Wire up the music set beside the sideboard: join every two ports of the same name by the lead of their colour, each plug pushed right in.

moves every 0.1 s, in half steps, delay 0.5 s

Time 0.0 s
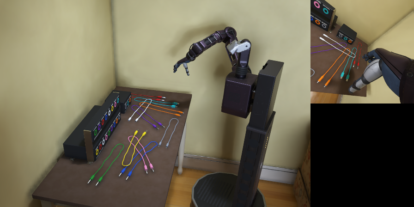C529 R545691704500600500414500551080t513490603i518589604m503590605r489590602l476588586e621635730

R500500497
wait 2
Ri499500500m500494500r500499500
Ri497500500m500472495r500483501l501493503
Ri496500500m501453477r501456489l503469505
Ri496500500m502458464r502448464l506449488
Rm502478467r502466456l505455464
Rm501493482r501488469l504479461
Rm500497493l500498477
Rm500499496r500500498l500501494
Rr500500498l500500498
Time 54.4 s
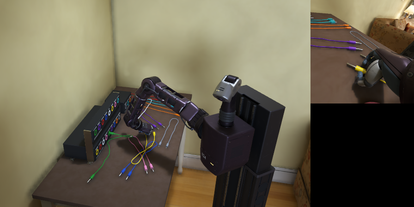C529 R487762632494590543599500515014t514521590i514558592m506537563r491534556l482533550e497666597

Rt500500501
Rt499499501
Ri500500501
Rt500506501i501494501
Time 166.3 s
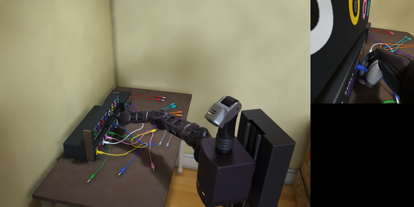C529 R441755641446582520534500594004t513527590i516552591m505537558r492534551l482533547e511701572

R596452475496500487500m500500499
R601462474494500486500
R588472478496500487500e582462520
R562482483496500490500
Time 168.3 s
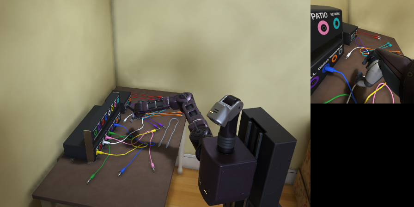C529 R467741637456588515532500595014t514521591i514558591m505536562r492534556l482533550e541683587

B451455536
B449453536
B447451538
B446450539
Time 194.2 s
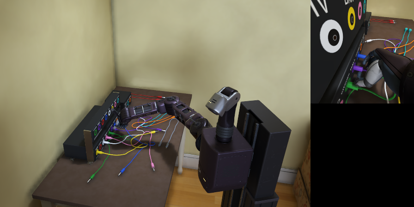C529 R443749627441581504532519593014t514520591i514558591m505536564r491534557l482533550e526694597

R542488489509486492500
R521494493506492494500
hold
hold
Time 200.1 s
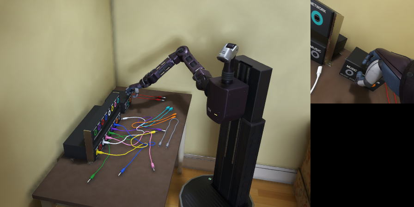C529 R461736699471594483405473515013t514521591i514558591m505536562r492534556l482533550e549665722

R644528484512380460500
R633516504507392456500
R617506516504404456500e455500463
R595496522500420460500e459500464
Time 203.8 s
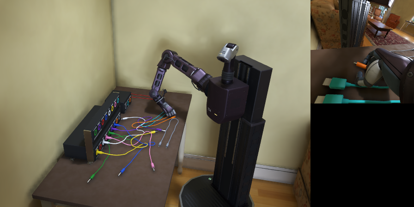C529 R533764690536590525558500418013t514521591i514558591m505536562r492534556l482533550e526666707

R500502497
hold
Rt499500500i499500501
Rt499500500
hold
Rt499500500
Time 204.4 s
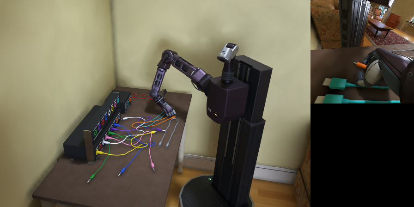C529 R533764690536590525558500419013t514521591i514558591m505536562r492534556l482533550e526666707

Rt500505500i501495500
R503502497500498500500
R503502494500496500500i500495500
R504502493500494500500i500495500
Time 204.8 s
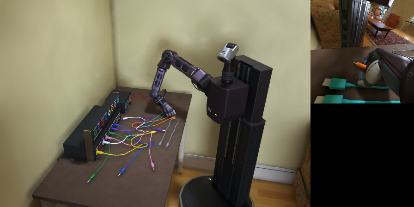C529 R533764690536590525558500419013t514521590i514557592m505536562r492534556l482533550e526666707

R506502492500492500500i500495500
R506502492500492500500t499502500
R504502493500494500500t499503500
Rt499499500
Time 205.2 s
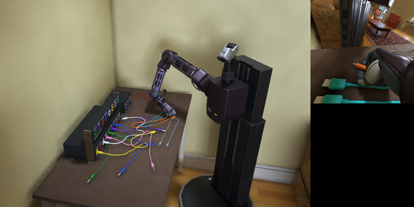C529 R533764690536590526559500419008t515524590i515553592m505536562r492534556l482533550e526666707

R503502497t500503499i501496498m500500499r500500499l500500499
Rt500507497i501493496m500500498r500500497l500500498
R501496499t501509496i502491495m500500497
R501478499m500500497l501500498
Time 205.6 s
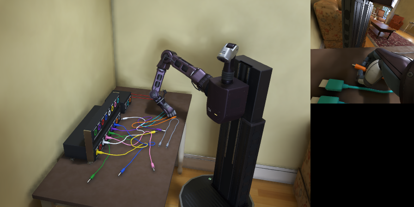C529 R533764688534590527563500422003t515526590i515548592m505536562r492534556l482533550e525666706

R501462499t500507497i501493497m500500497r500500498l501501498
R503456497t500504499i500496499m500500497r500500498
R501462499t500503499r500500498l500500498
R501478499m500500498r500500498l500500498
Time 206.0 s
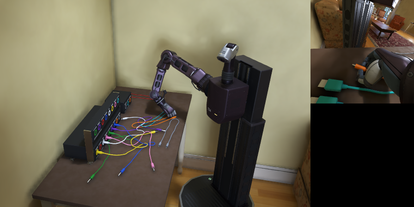C529 R533764688534590527563500422002t515527590i516547591m505536560r492534554l482533549e525666706

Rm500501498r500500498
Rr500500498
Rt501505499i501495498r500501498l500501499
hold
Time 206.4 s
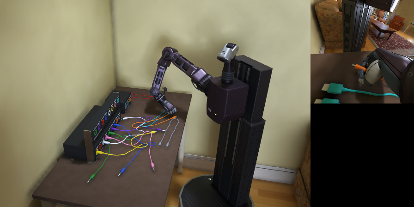C529 R534758688534590527563500422001t515527590i516547592m505536556r492534552l483534546e526661705

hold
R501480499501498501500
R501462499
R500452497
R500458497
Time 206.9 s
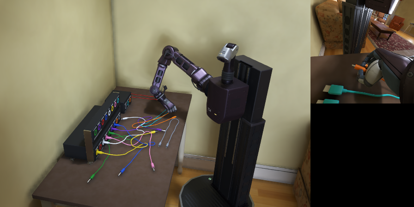C529 R534756688534590527563500422002t515527590i516546592m505537554r492534549l482534544e527658705

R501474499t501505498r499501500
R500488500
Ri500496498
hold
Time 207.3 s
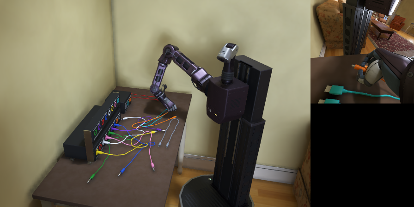C529 R534753688533590528564500423002t515527591i516546592m505537554r492535548l482534544e528655704

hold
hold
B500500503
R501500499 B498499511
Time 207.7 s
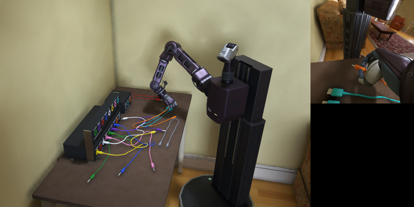C529 R534747688533590528564500423002t515527591i516546592m505537554r491535548l482534544e530650703

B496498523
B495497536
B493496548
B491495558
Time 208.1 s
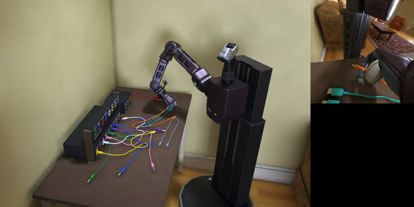C529 R533747688533590528564500423002t515527591i516546592m505537554r491536548l482534544e530650703

B490494566
B490493573
B489493578
B488493581
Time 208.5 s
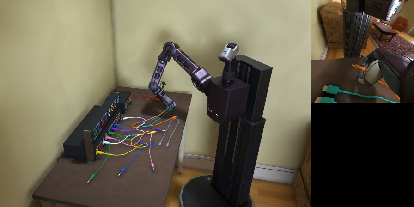C529 R531747685532590530568500427002t515527591i516546592m505537554r491536548l482534544e527650699

B488493580
B489493579
B489493576
B490493571
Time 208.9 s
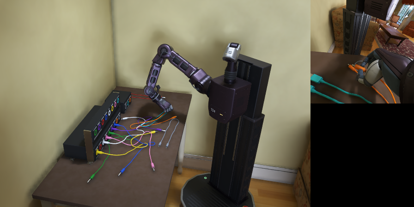C529 R523747673526590535580500441002t515527591i516546592m505537554r491536548l482534544e517650686

B490494563
B492495554
B494497543
B496498531
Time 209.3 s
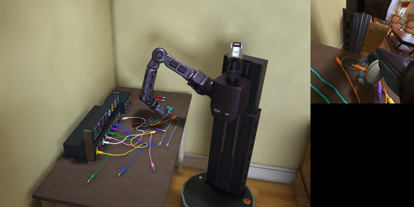C529 R517747656517590540592500461002t515527591i516546592m505537554r491536548l482534544e508650668

B497499519
hold
hold
hold
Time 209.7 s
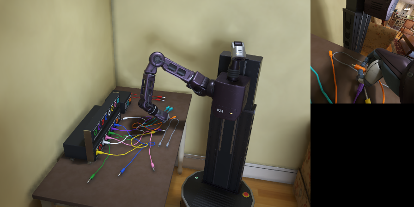C529 R515747643509590543598500479002t515527591i516546592m505537554r491536548l482534544e504650652

hold
R493500501501492501500
R482500504500482503500
R467500507501470504500
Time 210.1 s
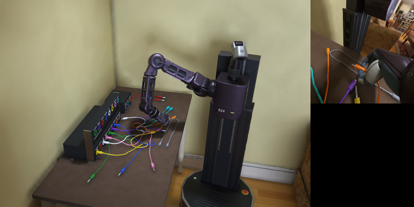C529 R515747637506590543599500485002t515527591i516546592m505537554r491536548l482534544e503650646

R458498508500464506500
R453498510500460506500
R453498510500458506500
R453500510500458506500
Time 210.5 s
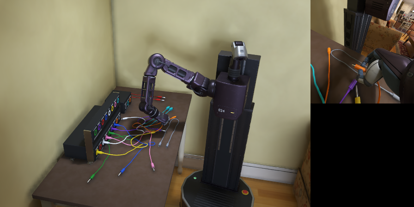C529 R514747638505590544599501488002t515527591i516546592m505537554r491536548l482534544e503650646

R453500510499458507500
R453500510499458507500
R453498510499458507500
R453498510499458507500
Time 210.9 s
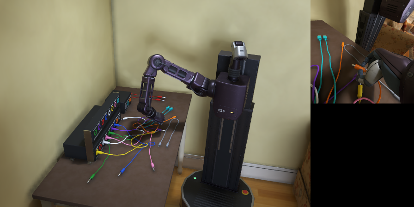C529 R506747640491590543599504512002t515527591i516546592m505537554r491536548l482534544e503650643

R452498511499458507500
R452500511497458506500
R453500510497458506500m500500501
R453500510497458506500
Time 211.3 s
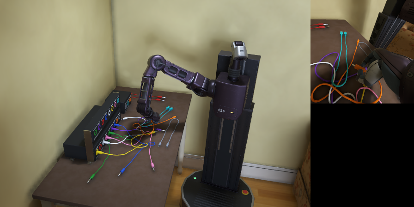C529 R496747642476590538592508539002t515527591i516546592m505537554r491536548l482534544e503650639

R453500510497458506500
R453502512496458504500
R453504512496458504500t501506497i501495497m500500499
R453506512496458504500t501505498i501496498
